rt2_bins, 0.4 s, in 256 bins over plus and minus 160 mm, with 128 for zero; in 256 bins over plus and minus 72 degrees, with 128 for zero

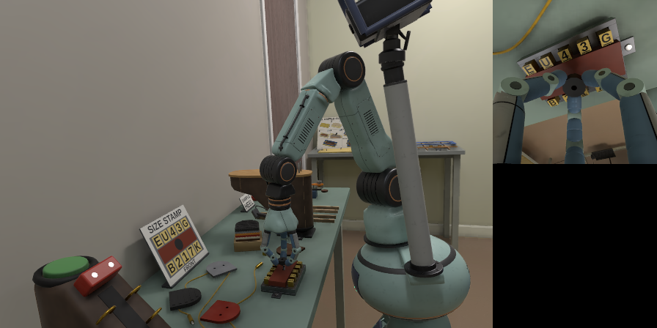R 259 241 63, 2 -1 -100, -85 -52 -1, 21, tips 0 -19 146, 15 9 146, -17 9 145. Base. Camera 89 1107 485, 27 -95 -17, -96 -26 -8

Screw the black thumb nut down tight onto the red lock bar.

0 128 128 130 128 128 128 245 128 129 128 128 127 127 129 127 128 128 128 128
